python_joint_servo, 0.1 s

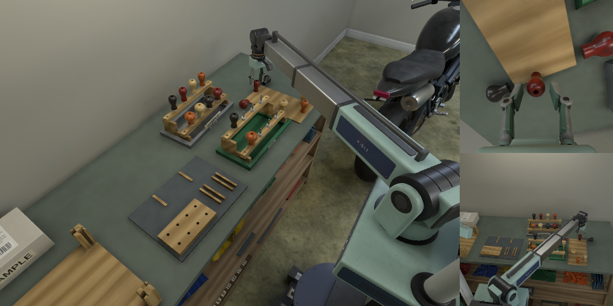R joints 32 89 226 226 0 -89 -12, 822 -483 929, 0 0 -100, 34 94 0, 50. Torso joints 685. Base. Camera 210 593 1732, 40 -55 -74, -81 -58 -1
arm.servo_j([0.559, 1.551, 0.226, 0.226, 0.000, -1.554, -0.216])
arm.gripper.move(0.050)
torso.move(0.685)
base.move(0.000, 0.000, 0.000)

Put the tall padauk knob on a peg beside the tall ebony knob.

arm.servo_j([0.559, 1.539, 0.226, 0.226, 0.000, -1.541, -0.216])
